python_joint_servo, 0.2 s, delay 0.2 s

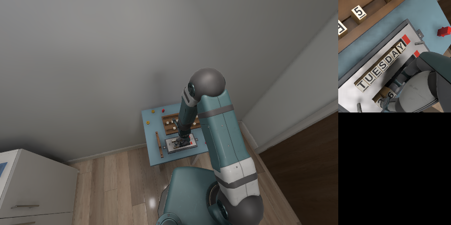R joints -33 51 122 16 91, 327 214 44, -43 44 -79, 34 -73 -59, 8, tips 16 31 125, 15 62 125, 6 45 63. Torso joints 760. Base. Head 14 56. Camera 9 191 899, 54 14 -83, 25 -97 0
arm.servo_j([-0.577, 0.897, 2.134, 0.282, 1.591])
arm.gripper.move(0.008)
arm.move_thumb(0.016, 0.031, 0.125)
arm.move_index(0.015, 0.062, 0.125)
arm.move_middle(0.006, 0.045, 0.063)
torso.move(0.760)
base.move(0.000, 0.000, 0.000)
head.move(0.251, 0.979)

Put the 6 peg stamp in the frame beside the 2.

arm.servo_j([-0.587, 0.852, 2.150, 0.311, 1.588])
arm.gripper.move(0.023)
arm.move_thumb(0.016, 0.021, 0.125)
arm.move_index(0.015, 0.073, 0.125)
arm.move_middle(0.006, 0.042, 0.072)
